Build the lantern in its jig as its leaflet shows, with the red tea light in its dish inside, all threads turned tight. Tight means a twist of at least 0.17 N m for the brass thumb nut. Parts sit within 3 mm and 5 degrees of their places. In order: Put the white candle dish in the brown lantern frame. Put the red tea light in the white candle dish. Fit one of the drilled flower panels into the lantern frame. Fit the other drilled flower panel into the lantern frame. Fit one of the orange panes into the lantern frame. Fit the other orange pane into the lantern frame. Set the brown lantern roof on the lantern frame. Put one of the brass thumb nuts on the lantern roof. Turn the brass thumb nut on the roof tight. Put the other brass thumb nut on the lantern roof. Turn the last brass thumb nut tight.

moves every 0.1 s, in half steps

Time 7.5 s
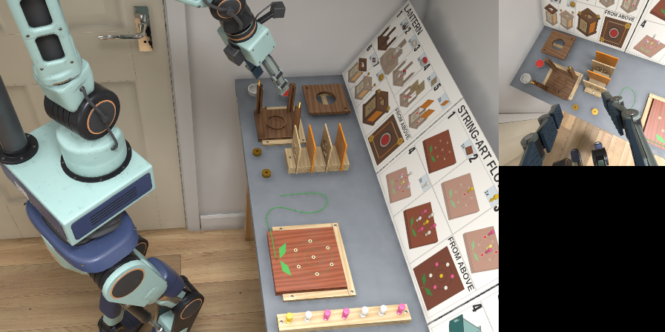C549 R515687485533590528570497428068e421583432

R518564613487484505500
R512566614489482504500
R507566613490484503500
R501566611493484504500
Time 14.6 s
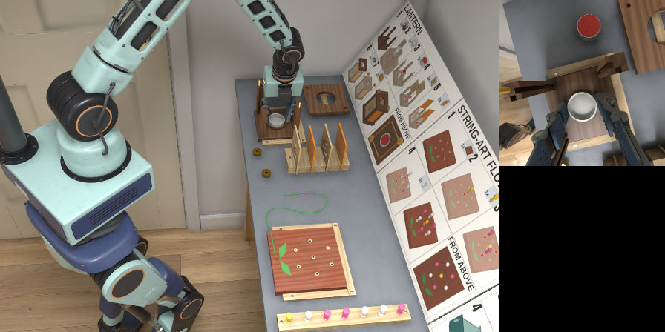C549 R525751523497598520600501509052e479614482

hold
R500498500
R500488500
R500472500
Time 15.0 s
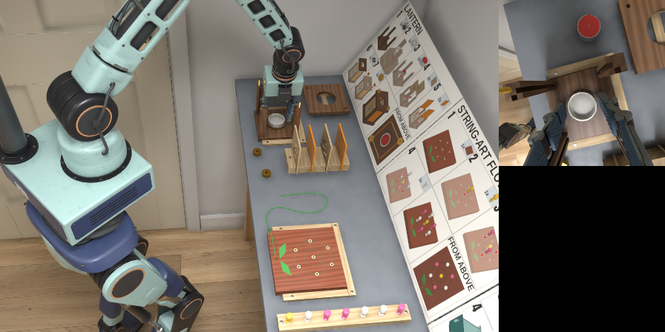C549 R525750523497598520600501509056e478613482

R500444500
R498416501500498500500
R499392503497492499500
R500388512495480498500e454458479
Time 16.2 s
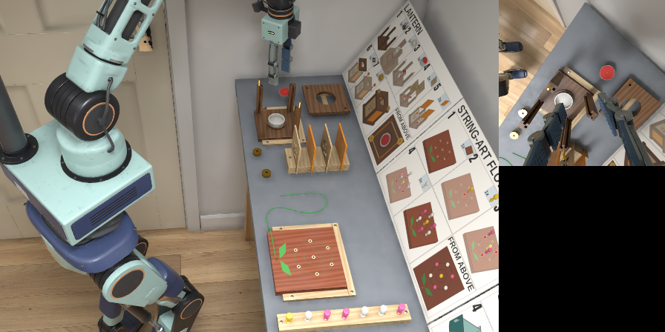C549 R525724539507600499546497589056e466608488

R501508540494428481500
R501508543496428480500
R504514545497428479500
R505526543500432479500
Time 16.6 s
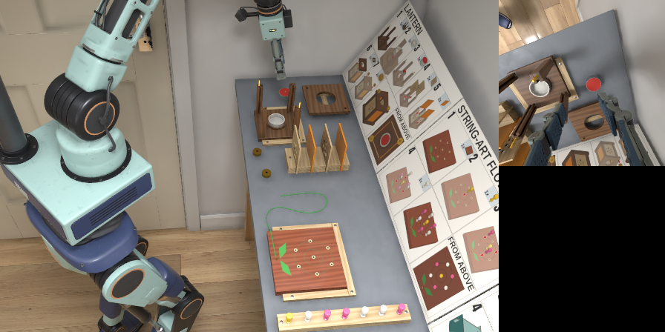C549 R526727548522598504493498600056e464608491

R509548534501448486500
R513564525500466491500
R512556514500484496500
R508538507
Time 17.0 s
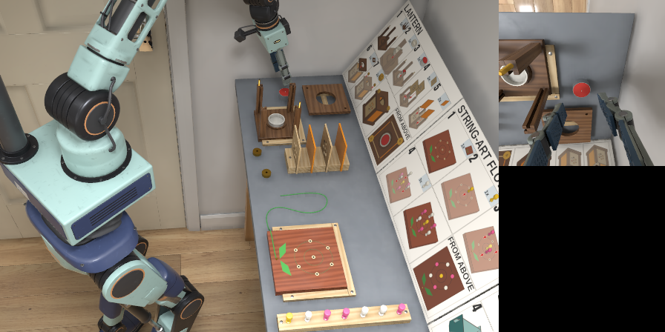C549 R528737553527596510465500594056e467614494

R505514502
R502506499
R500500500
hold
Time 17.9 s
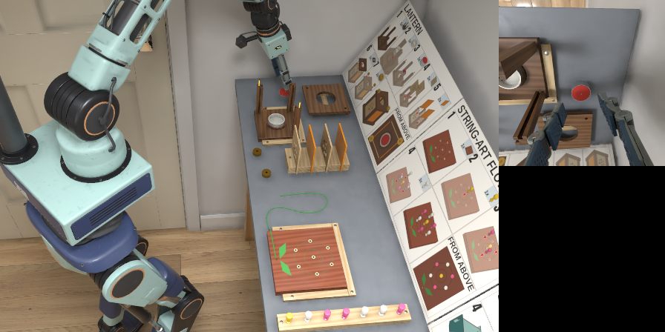C549 R530743554527596511465499594056e469617496

R514558504
R511548503
R508532502
R504514503
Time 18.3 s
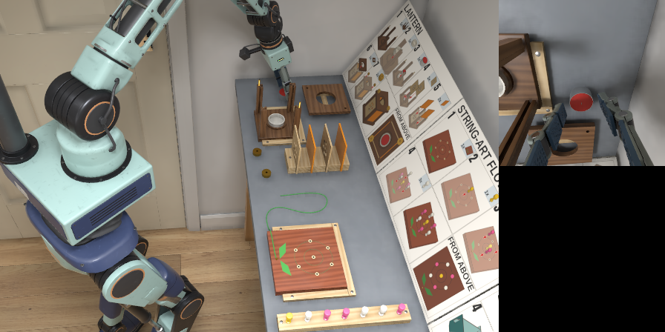C549 R532753555527596511465499594056e472624500

hold
hold
hold
hold
R499500498500500500479
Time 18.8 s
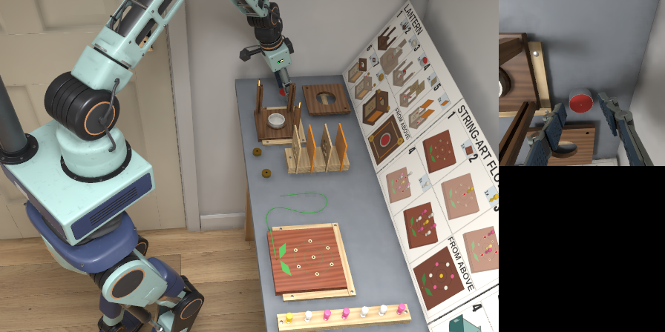C549 R532754555527596511465499594056e472624500

hold
R500500500
hold
R500498500
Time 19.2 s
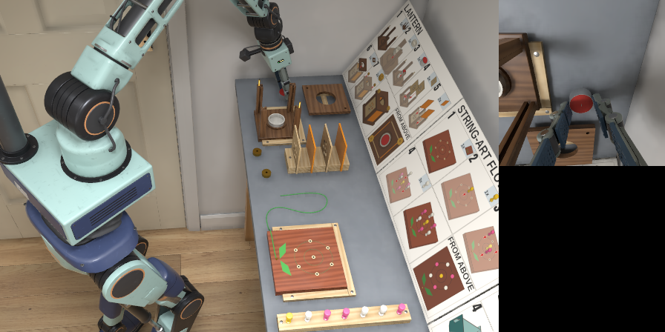C549 R532754555527596511465499594037e472624500

R500490500
R500476500500500500496e501484486
R500452500
R499430498
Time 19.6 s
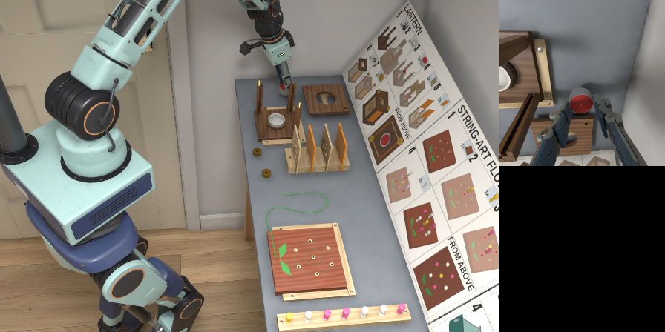C549 R532748555528595511465499594037e472621498

R498410492500496500500
R497400481500490500500
R490406457500480500500
R485422431498470501500
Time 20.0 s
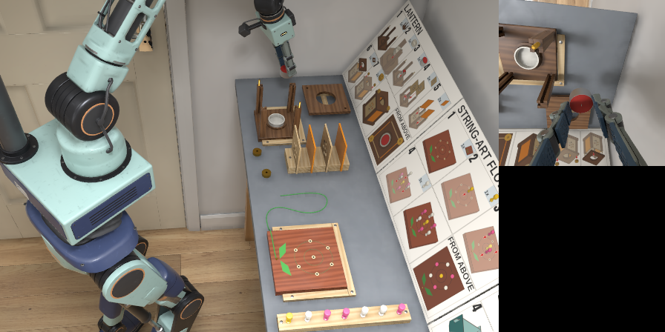C549 R530726548527595514454500589037e468608487

R480452409499460503500
R478482401499454503500
R480518401499454503500
R482548417499462503500
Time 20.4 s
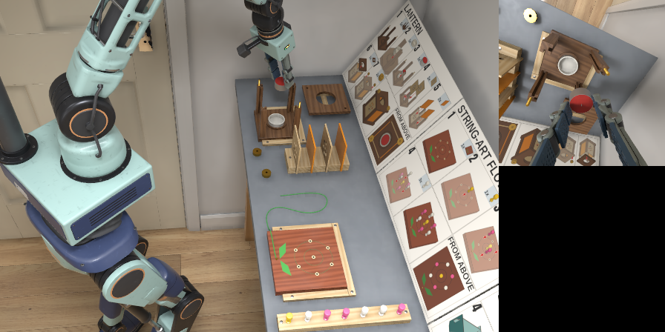C549 R526723530522595522431499573037e467598466

R487570443500474500500
R492572473500486500500
R498554492
R499534498
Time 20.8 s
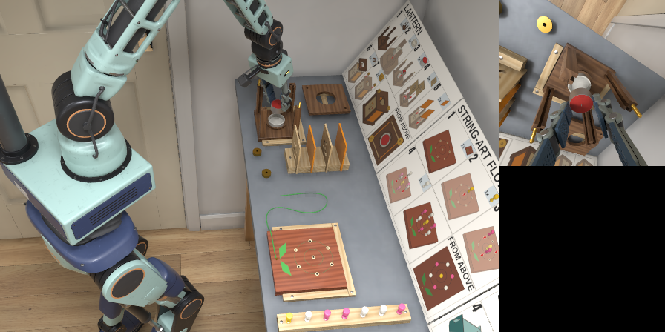C549 R524737522518595524422499563037e475602463

R499516498
hold
hold
hold
R500508500
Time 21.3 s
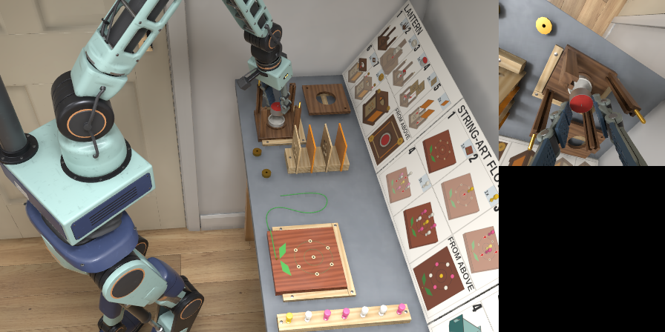C549 R524739522519595524423499563037e475603465

R501518502
R501530502
R500534500
R500528500
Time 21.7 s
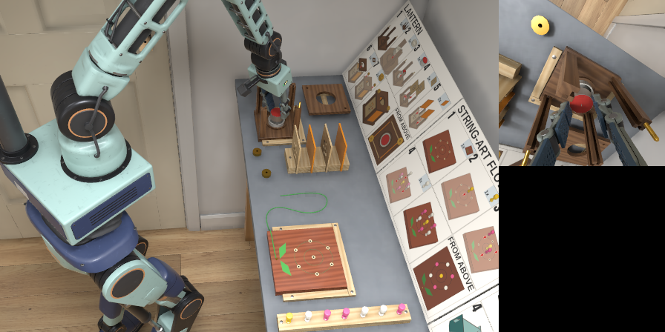C549 R524744522519595524423499563037e478606467

R497520499
R498516501
R500514500
hold
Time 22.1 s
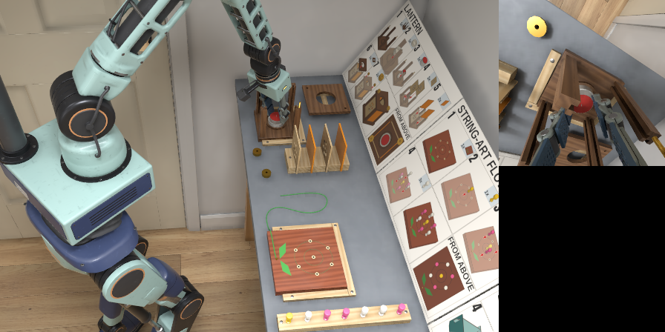C549 R524748522519595524423499563037e480608469

hold
hold
R500500500
R500500500500500500510
hold
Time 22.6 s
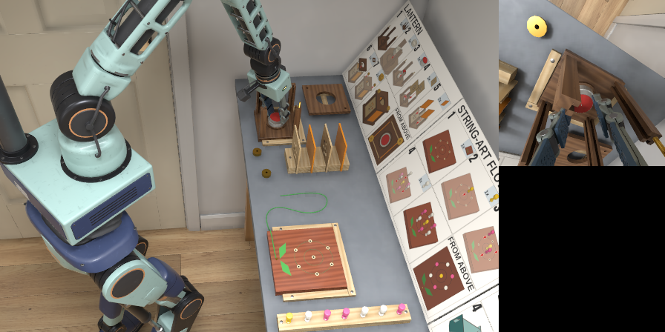C549 R524748522519595524423499563042e480608469

hold
hold
hold
R500488500
R500472500
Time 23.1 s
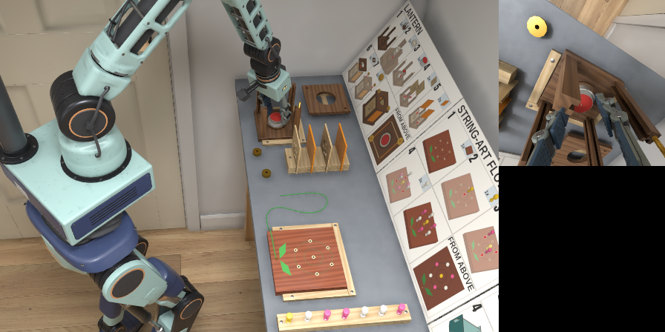C549 R524747522519595524423499563047e479607469

R499446498
R501420497
R505398484500492500500
R511392466500480500500
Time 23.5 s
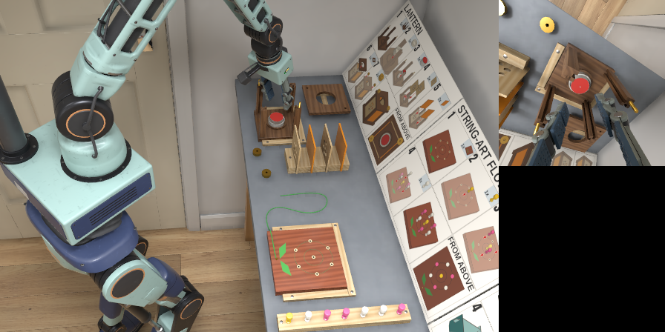C549 R524731521519595525421500561047e472599460

R522418436498462501500
R531448410498448501500e507494396
R536476391499438503500
R540492380499430503500
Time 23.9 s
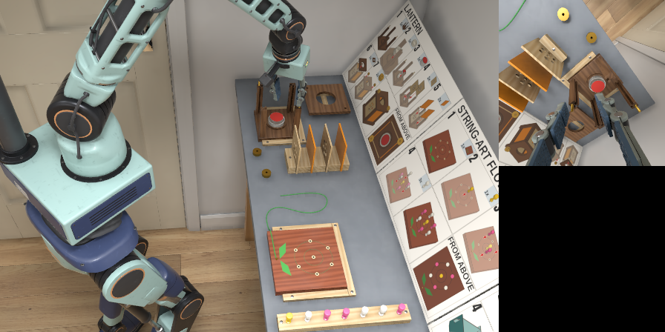C549 R529718507511595528407501536047e472596438

R535504390499436503500
R532512408498446501500
R519520447498466501500
R508526482498486501500
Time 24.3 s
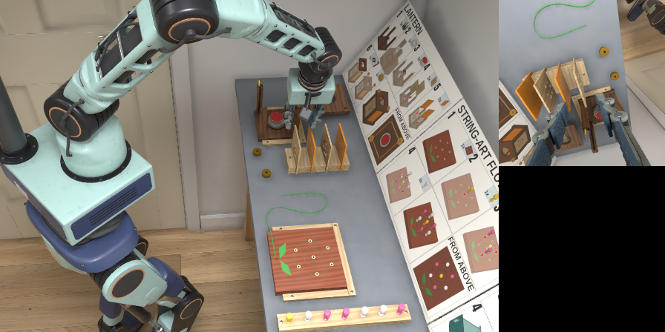C549 R536719484497595530400500491047e478604422

R501520502
hold
R500502500
hold
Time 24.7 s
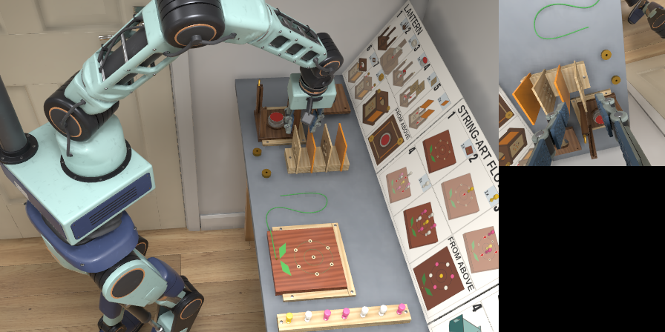C549 R536722485497596529401500490047e480605422

R500502500500500500471
R498510501
R497522504
R499540510
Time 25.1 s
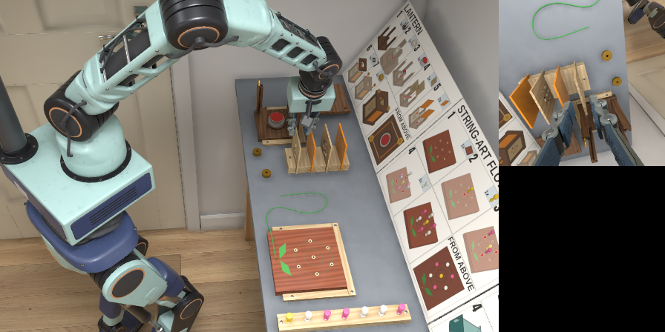C549 R536725485497596529401499490020e481606422

R500556513
R500554512
R499538507
R499520503
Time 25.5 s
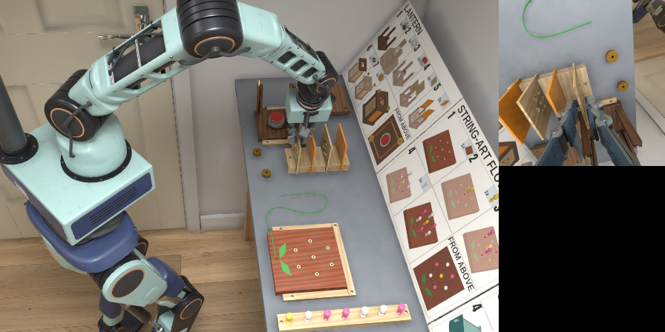C549 R536735487496596529401499490018e487611424

hold
R500500500
hold
R500500500500500500482
hold
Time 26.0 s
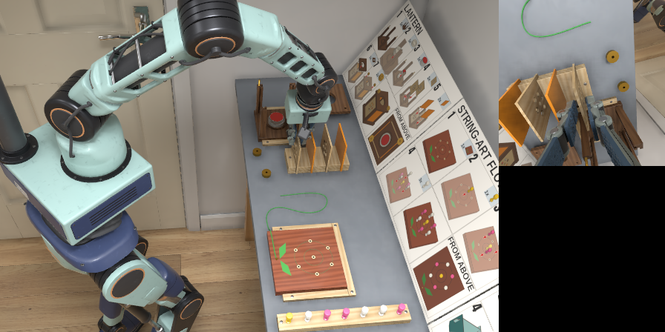C549 R536736487497596529401499490015e487612424

hold
hold
hold
hold
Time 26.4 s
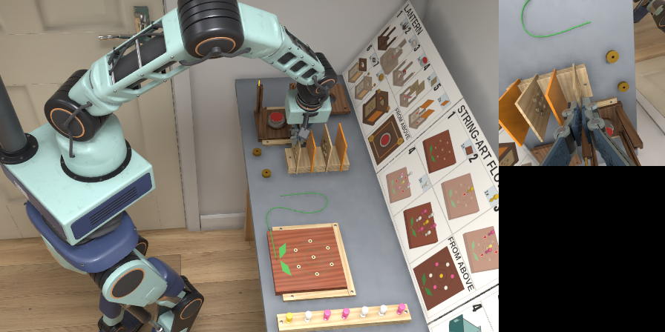C549 R536736487497596529401499490003e487612424

hold
R500492500
R500480500
R497458504
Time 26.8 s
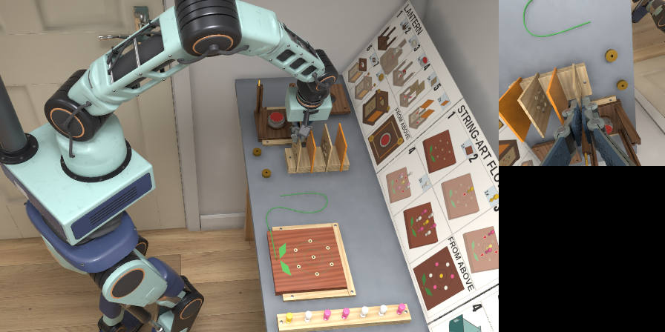C549 R536733487497596529401500490002e486611424

R492436511
R480422527
R469416547
R456426565
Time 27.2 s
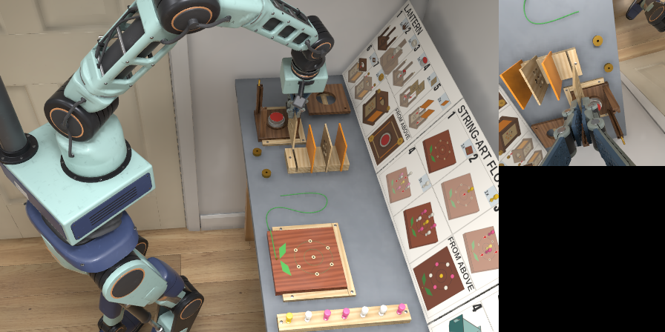C549 R531716495497596529400500490002e477602427

R445444578
R441454587
R441458589
R447468579e481486531
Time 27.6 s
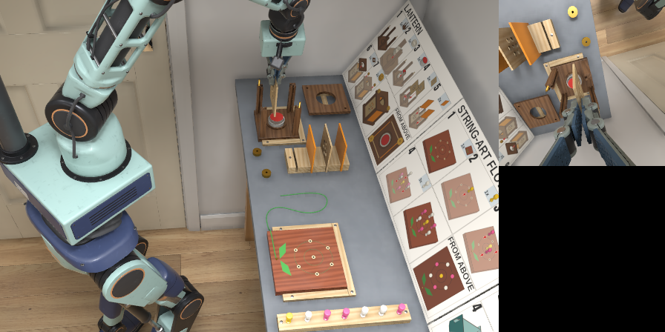C549 R519706513497596528401500490002e470595437

R454480566e489492526
R469498544e499498519
R488516520e508504510
R497518504e510506501
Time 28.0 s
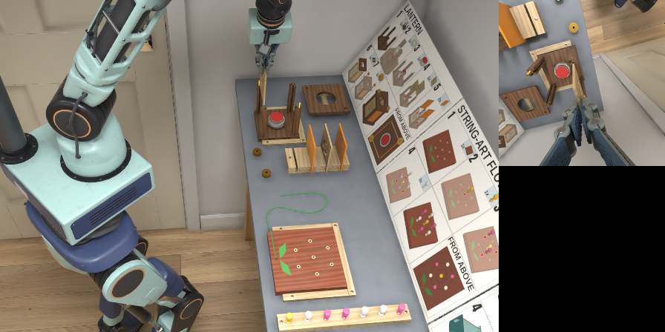C549 R513707521496596529401499490002e469595441

R500508500e504504498
hold
hold
hold
R502504499
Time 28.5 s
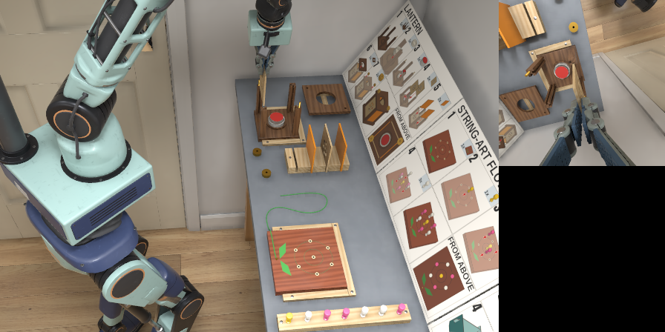C549 R513707521496596529401499490002e469595441

R500508500
R500508500
R500504500
hold
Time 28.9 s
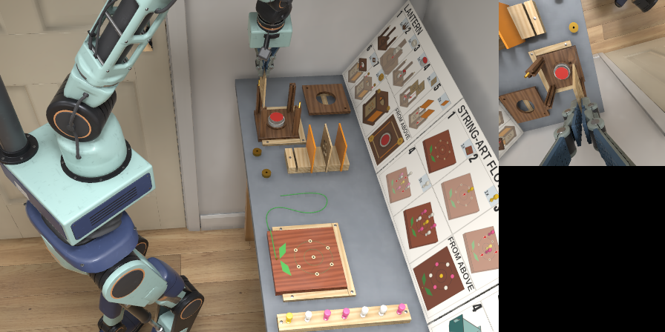C549 R513708521496596529401499490002e470596441

R502502499
R500502500
hold
R498502501
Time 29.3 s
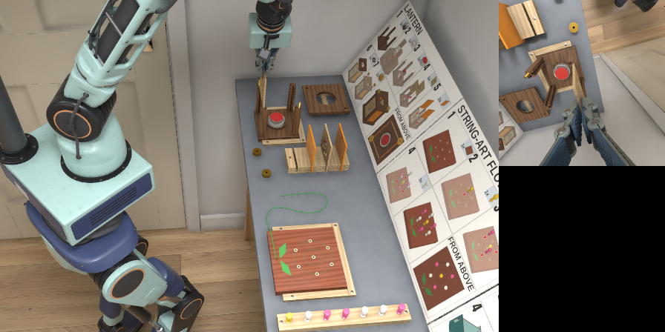C549 R513709521496596529401499490002e470596441

R500506500
hold
hold
R500500500
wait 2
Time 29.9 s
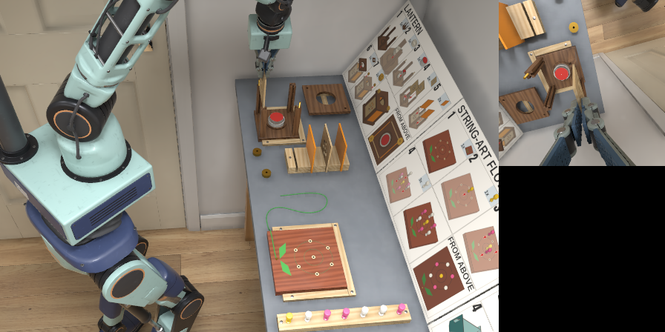C549 R513710521496596529401499490002e471596441

R500506500
R500518500
R500536500
R500554500
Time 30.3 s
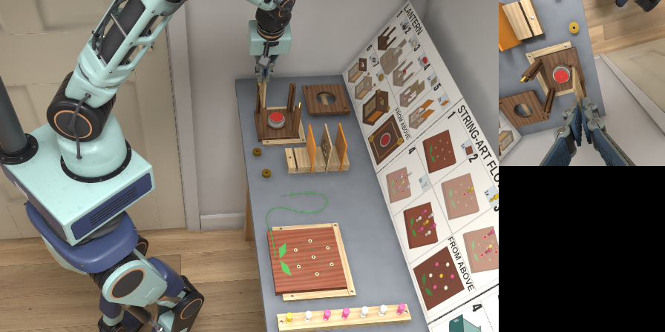C549 R513715521496596529401499490002e473598442

R500568500
R500572500
R500562500
R500548500
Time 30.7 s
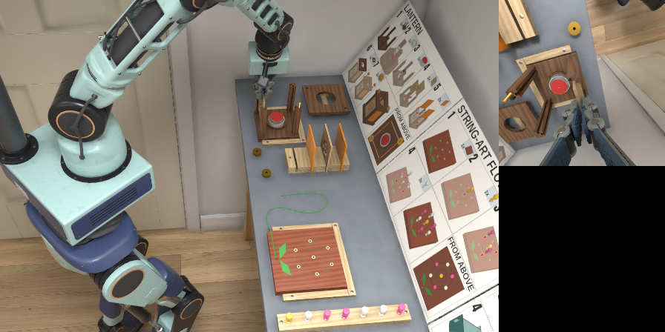C549 R513729521496596529401499490002e481603445

R499532498
R499522498
R500512500
hold
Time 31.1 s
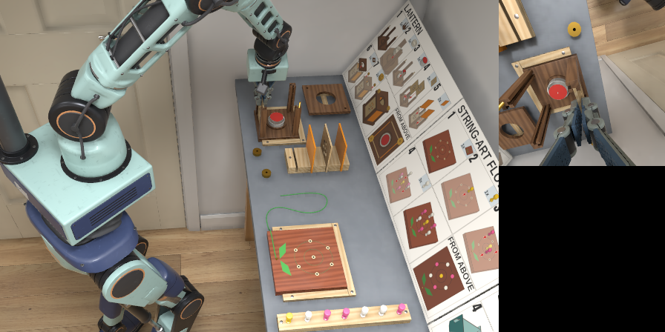C549 R513733521496596529401499490002e483605447

hold
R500500500500500500512
hold
hold
hold
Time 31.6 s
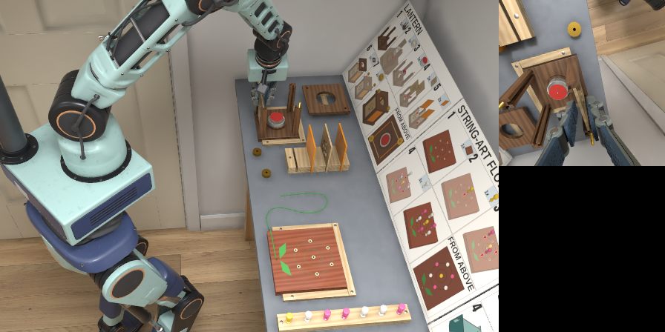C549 R513733521496596529401499490018e483606446

R500496500
R500484500
R506468494
R520448482
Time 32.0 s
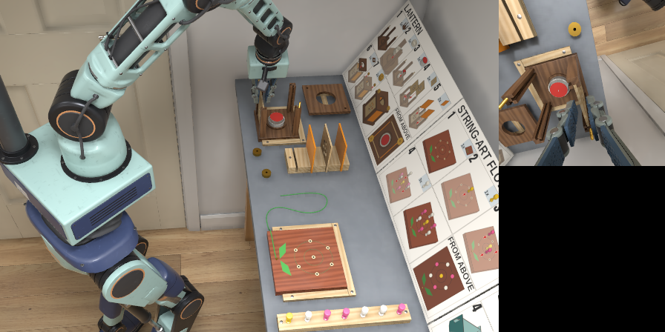C549 R513731521496596529401499490018e481604445

R538440465
R567452443
R591470425
R602480415503500501500
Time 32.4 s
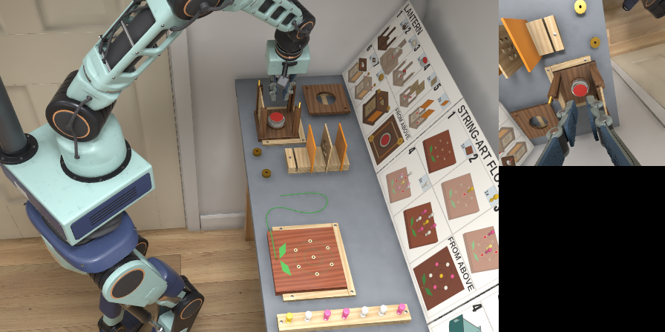C549 R527719509497596529401499490018e480603436

R604480411e527532442
R602480415
R597490422
R578512439500500500500
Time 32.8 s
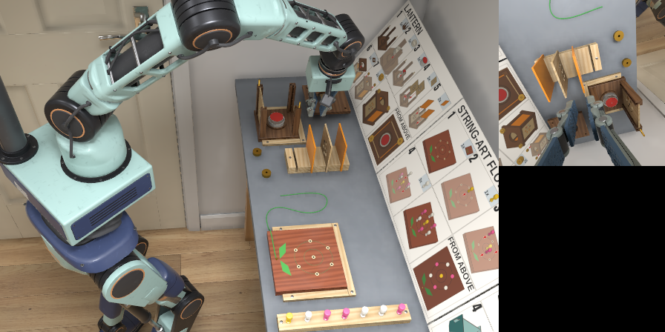C549 R549715491496595531401499490018e486610425

R554530461
R528534485
R507528501
R500514504
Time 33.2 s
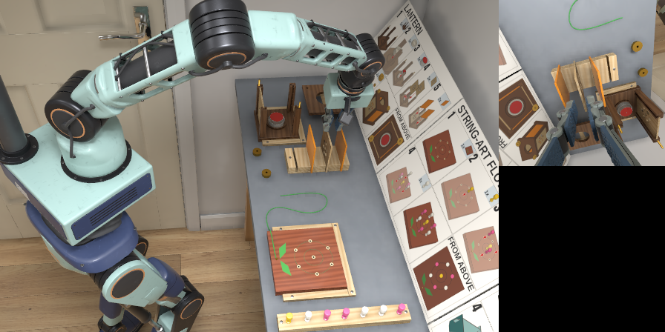C549 R556722486496595531401499490018e491617424

hold
hold
hold
hold
R499514503
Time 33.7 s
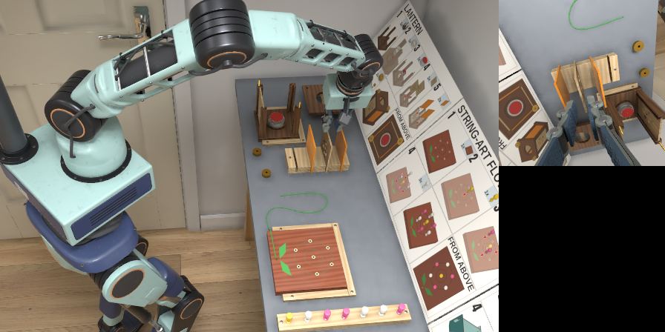C549 R556722486496595531401500490018e491617424

R499528507
R500546512
R499556514
R497552511
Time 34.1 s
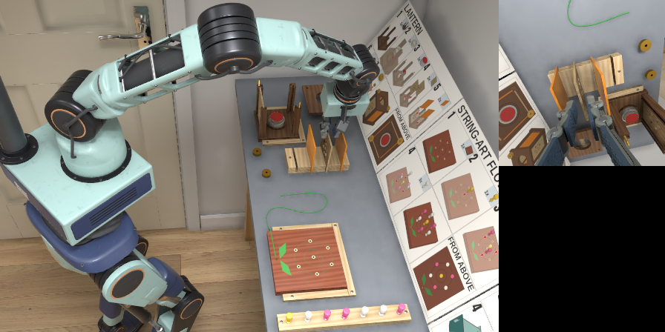C549 R556731488496595531401499490018e495621425

R499530507
R499514503
hold
hold
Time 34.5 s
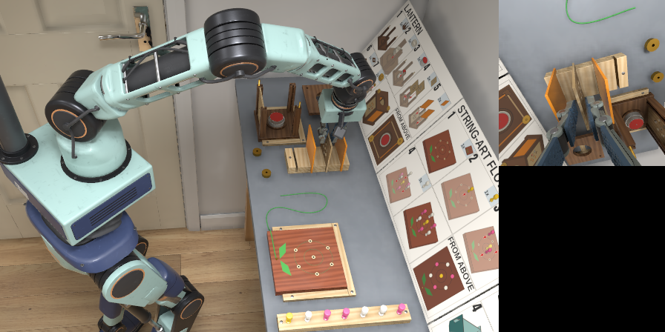C549 R556735489496595531401499490018e496623426

hold
hold
R500500500502500499482
hold
hold
